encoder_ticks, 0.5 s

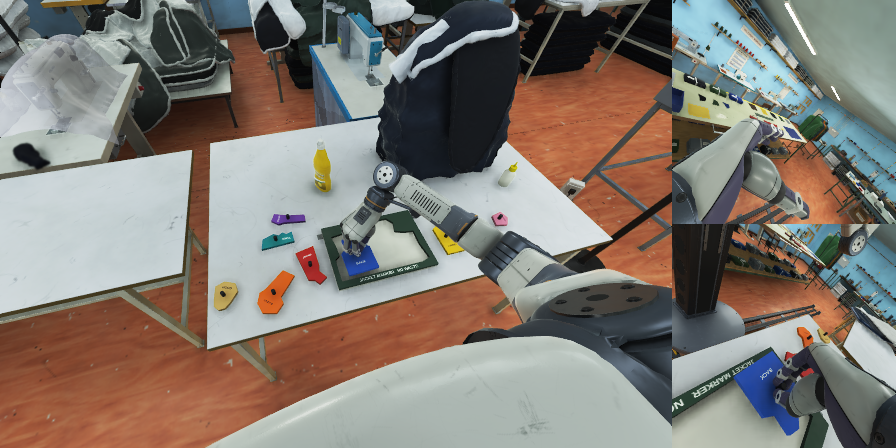R joints 28 39 -31 78 86 -91 -91, 472 -250 65, -5 5 -100, -29 95 6, 2, tips 15 37 124, 24 52 125, 6 55 125, -10 43 58, -22 41 53. L joints 47 30 36 133 -63 -88 70, 212 649 634, 31 94 -15, 94 -33 -12, 96, tips 15 12 123, 21 -106 124, 4 -106 125, -13 -107 122, -28 -104 102. Torso joints 682. Head -24 52. Camera 120 -29 711, 56 -25 -79, -40 -92 0
2370,2486,1690,2938,3029,1011,1017,2,15,37,124,24,52,125,6,55,125,-10,43,58,-22,41,53,2579,2390,2461,3563,1333,1051,2841,96,15,12,123,21,-106,124,4,-106,125,-13,-107,122,-28,-104,102,682,1780,2640

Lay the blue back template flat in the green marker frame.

2378,2462,1670,2903,3013,1012,979,0,16,42,123,23,50,124,6,51,123,-10,42,58,-21,41,53,2578,2390,2462,3563,1334,1051,2841,96,15,12,123,21,-106,124,4,-106,125,-13,-107,122,-28,-104,102,682,1781,2640
